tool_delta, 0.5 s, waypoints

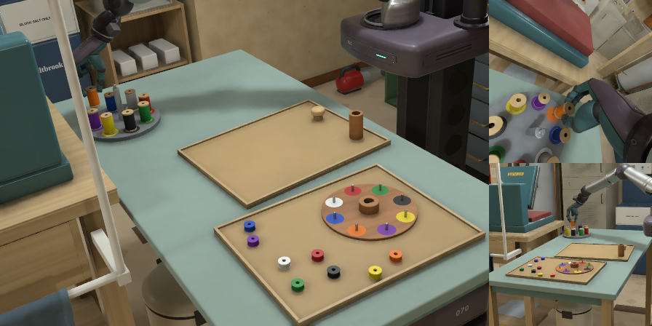R -456 624 1496, 0 100 0, -97 0 -26, 22, tips 15 27 124, 24 64 125, 7 64 125, -10 42 56, -22 42 51. Base. Camera 1501, -5 51 86, 100 10 0

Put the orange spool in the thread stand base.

R502501501500500498486t501515496i499492498m500492497r499499501l501500500 B500501500
